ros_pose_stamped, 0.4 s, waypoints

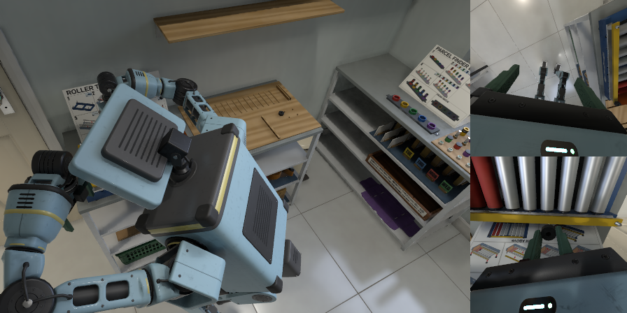R 548 -374 927, 0 0 -100, 62 79 0, 28. L 413 129 1067, 0 0 -100, 0 -100 0, 110. Base. Camera -65 526 1880, 7 -66 -75, -98 -18 7
right_pose: {position: {x: 0.5482, y: -0.3740, z: 0.9266}, orientation: {x: -0.326, y: -0.945, z: 0.000, w: 0.002}}
right_gripper: {position: 0.0281}
left_pose: {position: {x: 0.4126, y: 0.1286, z: 1.0668}, orientation: {x: 1.000, y: 0.001, z: 0.000, w: 0.000}}
left_gripper: {position: 0.1100}
base: {forward: 0.0000, left: 0.0000, turn_left: 0.000}

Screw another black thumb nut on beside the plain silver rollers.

right_pose: {position: {x: 0.6618, y: -0.2900, z: 0.9252}, orientation: {x: -0.279, y: -0.960, z: -0.001, w: 0.000}}
right_gripper: {position: 0.0182}
left_pose: {position: {x: 0.4128, y: 0.1287, z: 1.0657}, orientation: {x: 1.000, y: 0.001, z: 0.000, w: 0.000}}
base: {forward: -0.0001, left: -0.0001, turn_left: 0.000}
